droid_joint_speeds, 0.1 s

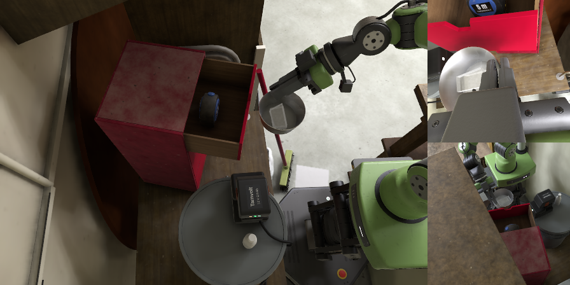R joints 69 13 6 117 -51 21 -28, 373 -217 438, 76 13 -64, 2 -98 -18, 7. Torso joints 379. Camera 522 189 1063, 1 -41 -91, -100 3 -2

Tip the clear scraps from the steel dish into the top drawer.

[-0.20, -0.38, 0.08, -0.67, 0.15, 0.51, 0.43, 1.00, 0.000]
